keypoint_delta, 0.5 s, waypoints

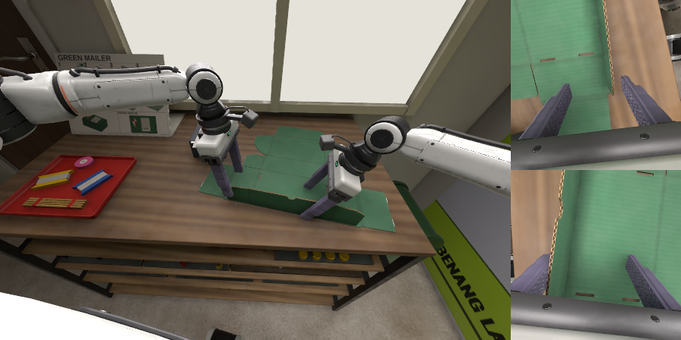R 149 442 322, -37 92 10, 26 -1 97, 100. L -61 391 352, 13 99 -3, -24 1 -97, 80. Base. Camera 460, 0 71 71, 100 0 0

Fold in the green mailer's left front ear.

R500511503499496487501505496 L525516548500499499500500499 B500500500
